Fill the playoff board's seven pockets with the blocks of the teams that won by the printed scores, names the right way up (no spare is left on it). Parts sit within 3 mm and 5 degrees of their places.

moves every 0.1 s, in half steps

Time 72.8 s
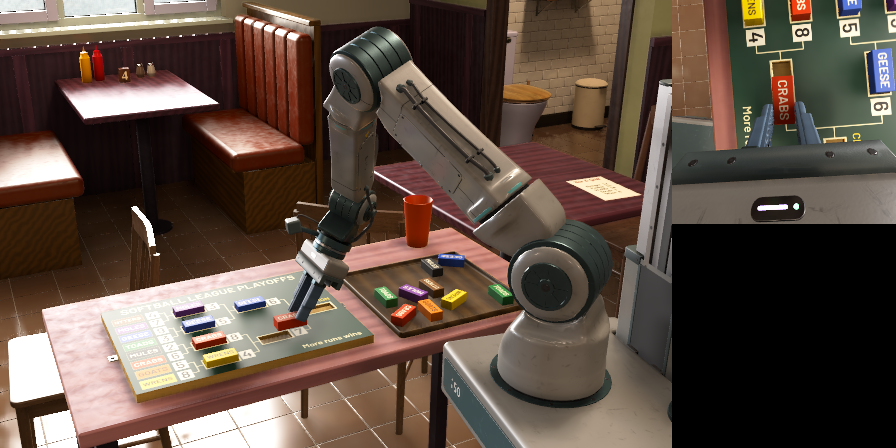C522 R484678574456587480458500591025e516556533

hold
hold
hold
R502498500
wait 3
R493502496500498500500
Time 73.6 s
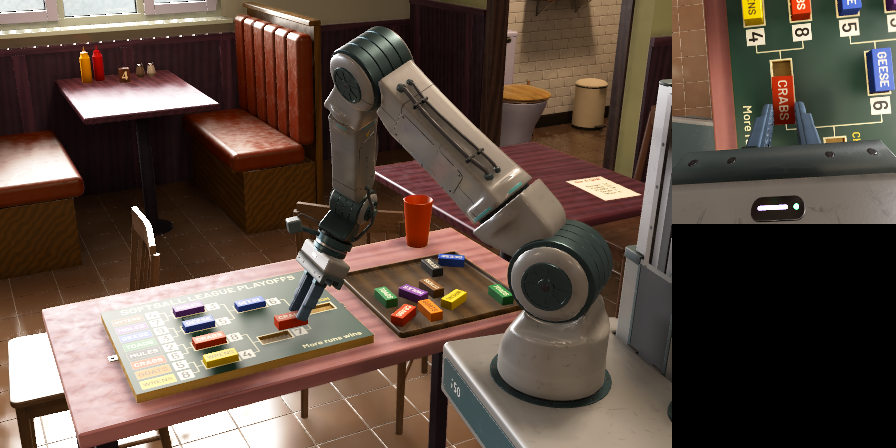C522 R484678574456587480458500591025e516556533

R485506492
R474510487500496500500
R468512486500496500500
R474512489
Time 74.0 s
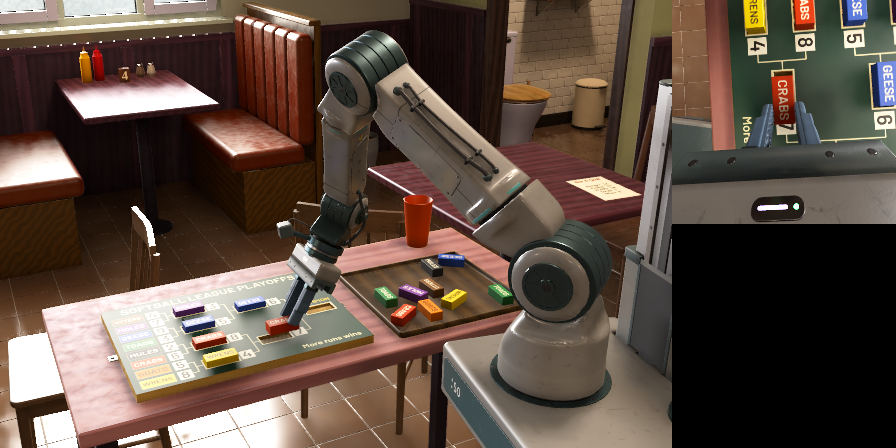C522 R479680572456587478455500589024e514558532

R484512492
R493514496
R496516499
R500516500
